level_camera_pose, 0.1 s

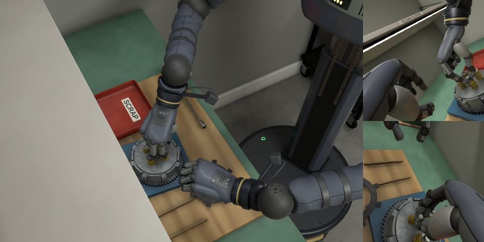R -46 1002 604, 0 100 1, -44 0 -90, 6, tips 14 37 124, 23 57 124, 6 59 125, -10 41 59, -21 40 53. L 13 935 486, -56 79 26, 71 62 -33, 13, tips 15 -27 124, 15 -66 125, 7 -43 74, -10 -40 66, -21 -39 60. Base. Camera 1117, 0 82 57, 100 0 0
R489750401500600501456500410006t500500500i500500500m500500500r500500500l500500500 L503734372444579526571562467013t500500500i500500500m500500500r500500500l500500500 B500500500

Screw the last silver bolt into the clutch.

R489751401500600500416501446000t502511496i499497499m500493497r500500499l500500499 L503734371444579526571562467013
